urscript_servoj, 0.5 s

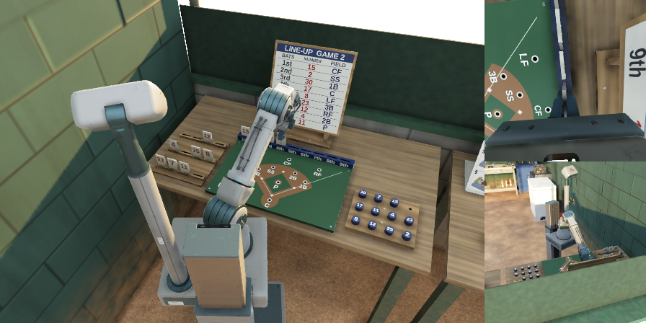R joints 32 49 16 80 -4 51 -87, 634 -200 891, 6 13 -99, 93 -37 1, 5. Torso joints 525. Base. Camera -600 -130 1990, 70 7 -71, 4 -100 -5
servoj([0.5572, 0.8588, 0.2737, 1.4016, -0.0761, 0.8940, -1.5161])
rq_move(243)
set_torso([0.525])
set_base([0.000, 0.000, 0.0000])

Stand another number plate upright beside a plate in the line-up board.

servoj([0.5556, 0.8798, 0.2708, 1.4044, -0.0796, 0.8702, -1.5173])
rq_move(255)
set_base([0.000, 0.000, -0.0003])
